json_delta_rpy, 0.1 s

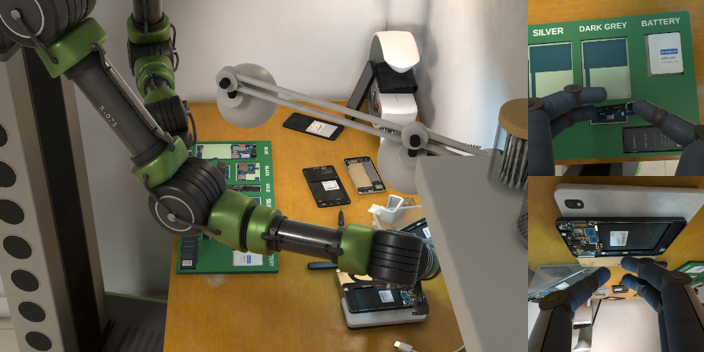R 638 -167 73, -28 55 -79, -90 -45 0, 12, tips 0 -15 145, 12 14 147, -12 14 147. L 287 -48 39, 46 11 -88, 8 -99 -9, 31, tips 0 26 130, 12 -17 128, -12 -27 130. Base. Camera 624 -1255 1054, -16 80 -58, 98 20 0

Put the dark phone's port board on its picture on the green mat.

{"left": {"grip": 0.13}}
